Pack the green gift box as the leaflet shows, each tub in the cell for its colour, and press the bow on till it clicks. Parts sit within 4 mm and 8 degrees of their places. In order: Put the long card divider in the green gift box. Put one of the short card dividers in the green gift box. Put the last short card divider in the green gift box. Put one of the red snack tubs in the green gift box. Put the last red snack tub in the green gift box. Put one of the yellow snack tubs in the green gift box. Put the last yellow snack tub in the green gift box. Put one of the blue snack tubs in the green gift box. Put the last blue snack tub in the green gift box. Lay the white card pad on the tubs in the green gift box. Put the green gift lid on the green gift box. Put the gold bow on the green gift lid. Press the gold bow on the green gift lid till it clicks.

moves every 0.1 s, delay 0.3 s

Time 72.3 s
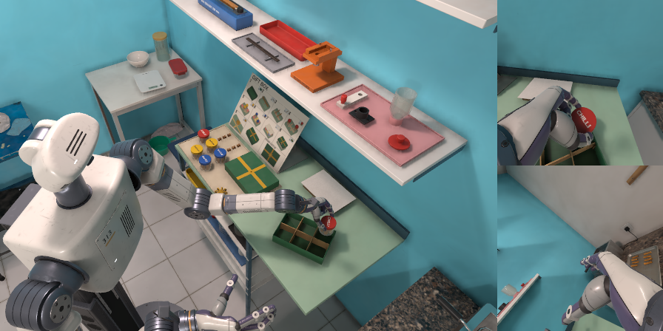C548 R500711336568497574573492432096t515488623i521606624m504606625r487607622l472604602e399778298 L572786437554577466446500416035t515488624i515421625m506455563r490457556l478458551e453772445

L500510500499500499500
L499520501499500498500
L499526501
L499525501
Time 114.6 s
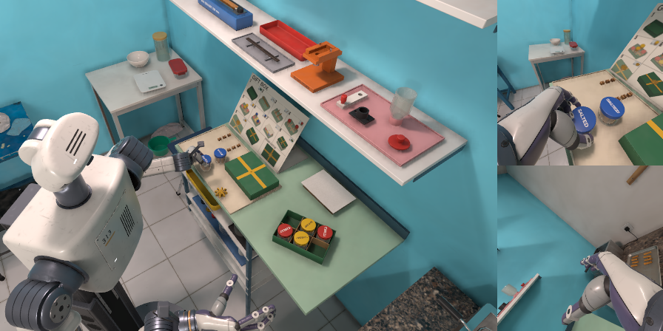C548 R500711336568497574573492432096t515488623i521606624m504606625r487607622l472604602e399778298 L448802531553580528547500411038t515490625i515416626m506457574r490460566l479461559e358757463

Lt500499500i500502500
Lt501494500i501507500m500500499r500499498l500500499
Lt501489499i501513499m500500497r500500497l500500497
Lt501488499i501513499r500500497
Lt500486498i501513498m500500497r500500497l501500497
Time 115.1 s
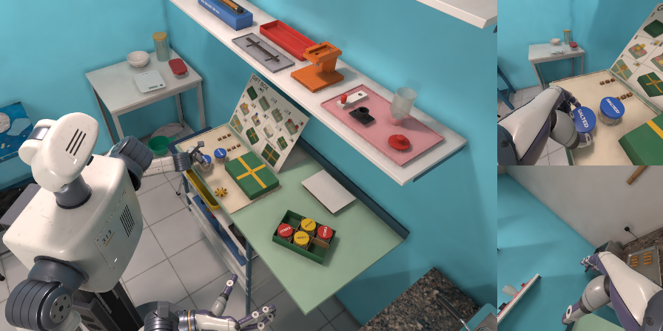C548 R500711336568497574573492432096t515488623i521606624m504606625r487607622l472604602e399778298 L448802531553580528547500411036t515488625i515417625m506457574r490460566l479461559e358757463

Li501513498m500500497r500500497
Lm500500497r500500497l501499498
Lm500500497r500500497l500500498
hold
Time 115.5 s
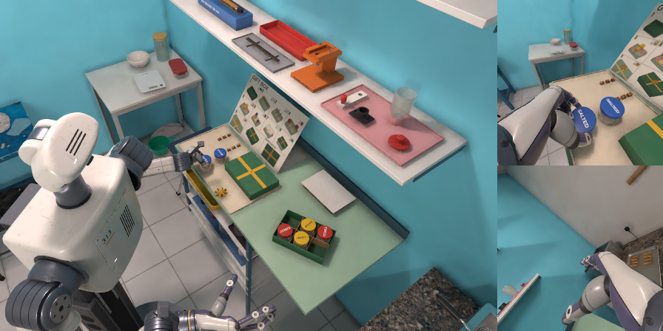C548 R500711336568497574573492432096t515488623i521606624m504606625r487607622l472604602e399778298 L448802531553580528547500411034t515487625i515420625m506457571r490460562l479461556e358757463

Lm500500497r500499497l500500498
hold
L499500501
Lm500499498r499499499l500499499
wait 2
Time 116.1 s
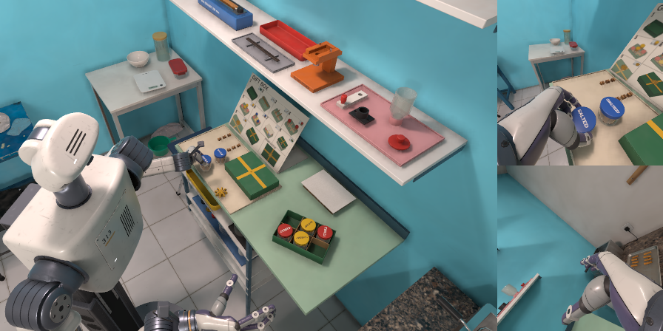C548 R500711336568497574573492432096t515488623i521606624m504606625r487607622l472604602e399778298 L448802531553580528547500411034t515487624i515420625m506457565r490459557l479460552e358757463

L501485499t501486499m500499499r500498499l500499499e497494506
L504471496e497492510
L515467488500501500500e504498512
L528469478500502500500e515508512
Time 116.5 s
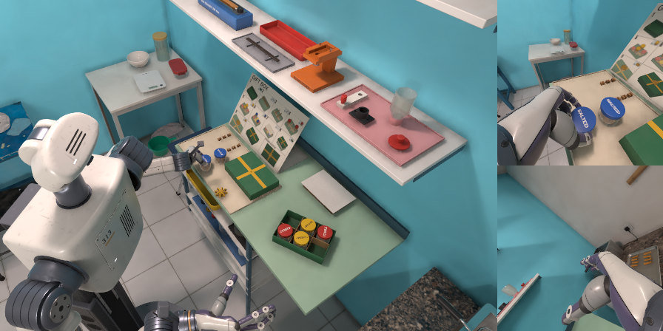C548 R500711336568497574573492432096t515488623i521606624m504606625r487607622l472604602e399778298 L448802531553580528547500411034t515487624i515420625m506456563r490459556l478459551e357757463

L538478470500503500500e526516511
L542488466500503500500e533521509
L544495465500503500500e538523507
L543498465500503500500e541522505
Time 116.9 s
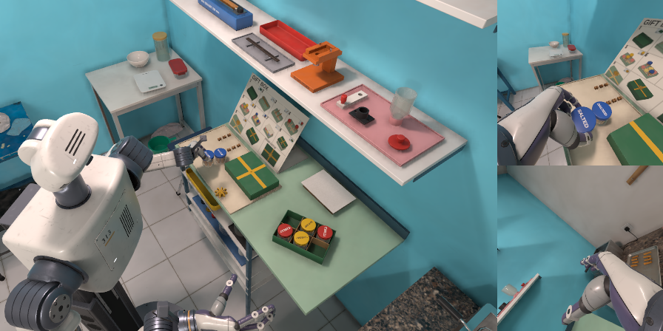C548 R499711336568497574573492432096t515488623i521606624m504606625r487607622l472604602e399778298 L454790526554580527545500411035t515487625i515420625m506455562r490457556l478458551e360757468

L544499465500503500500e544521502
L544499464500503500500e546520500
L544499464500503500500e547518498
L543499465500503500500e547515495
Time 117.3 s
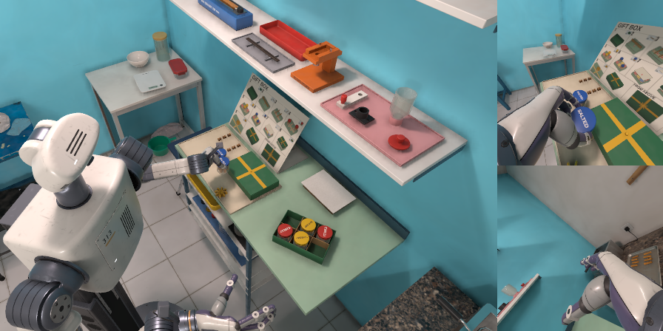C548 R500711336568497574573492432096t515488623i521606624m504606625r487607622l472604602e399779298 L472786511555580525542500409035t515487625i515420625m506455562r490457556l478458551e375766471

L543499465499503500500e548513491
L544498464499503500500e549511488
L543498465500503500500e547509486
L543499464500503500500e547507484
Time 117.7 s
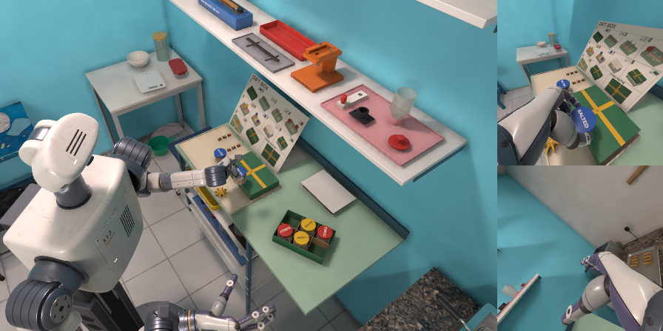C548 R500711336568497574573492432096t515488623i521606624m504606625r487607622l472604602e399778298 L491786495556580524538501407035t515487625i515420625m506455562r490457556l478458551e395774469

L543499464499503500500e545504481
L544499464499503500500e544501479
L543499465500503500500e542499478
L543499465500503500500e541497477
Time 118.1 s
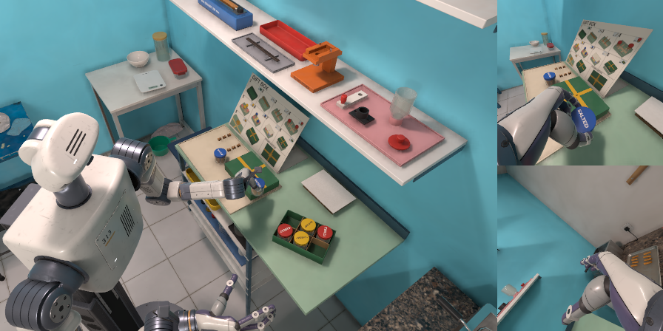C548 R500711336568497574573492432096t515488623i521606624m504606625r487607622l472604602e399778299 L509785480557580521534501406035t515487625i515420625m506455562r490457556l478458551e416778463

L541499466500503499500e538495477
L538500468500503499500
L529503476499503500500
L520504484499502500500
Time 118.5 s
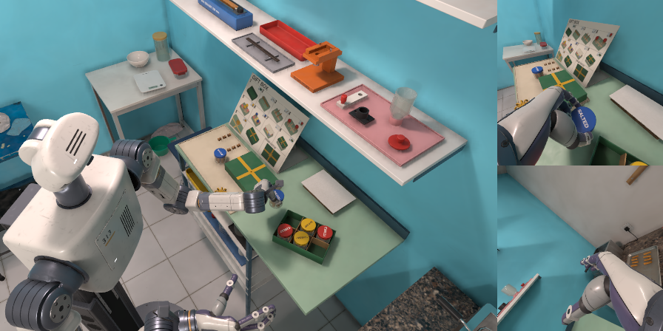C548 R500711336568497574573492432096t515488623i521606624m504606625r487607622l472604602e399778299 L528785464557580519531501405035t515487625i515420625m506455562r490457556l478458551e435778454

L509503492
hold
hold
hold
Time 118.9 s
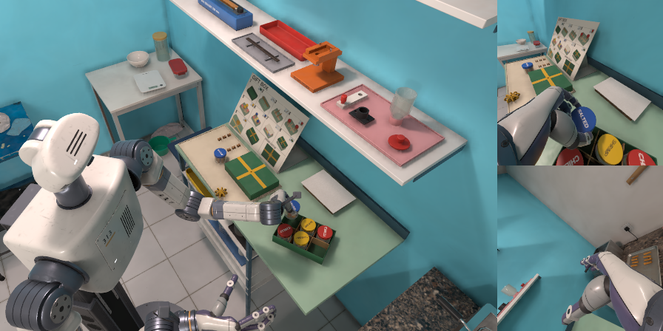C548 R500711336568497574573492432096t515488623i521606624m504606625r487607622l472604602e399778298 L541786454558580517527500404035t515487625i515420625m506455562r490457556l478458551e446775445

L500510501
L500520501499500500500
L500526500
L500527500e493503501
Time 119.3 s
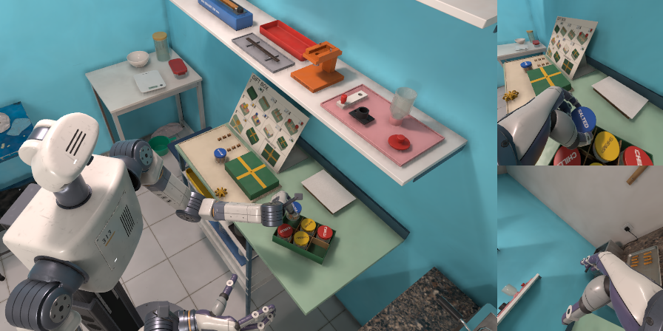C548 R500711336568497574573492432096t515488623i521606624m504606625r487607622l472604602e399778298 L542786453558580516527500404035t515487625i515420625m506455562r490457556l478458551e446775445

L500523500500500499500e495502502
L499517500
L499514500
L500510500t501489499i501510500
